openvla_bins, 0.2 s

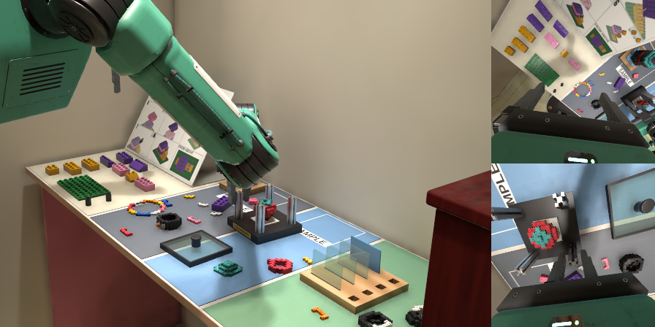R -17 86 1635, -3 94 34, -84 16 -53, 30. L -299 -202 1787, -2 94 34, 95 12 -28, 110. Base. Camera 709, 2 -94 -34

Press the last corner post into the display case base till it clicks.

128 128 128 128 128 128 70 128 128 128 128 128 128 255 128 128 128
